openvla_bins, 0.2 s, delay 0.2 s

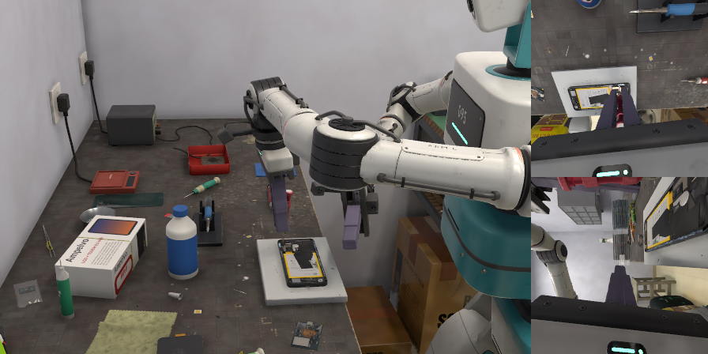R 154 117 1122, -20 44 -87, 15 89 42, 0. L 31 89 1206, 10 90 42, -17 -40 90, 11. Base. Camera 646, 1 -91 -41

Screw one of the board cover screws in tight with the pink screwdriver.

128 128 128 128 128 128 1 129 128 127 129 46 92 0 128 128 128
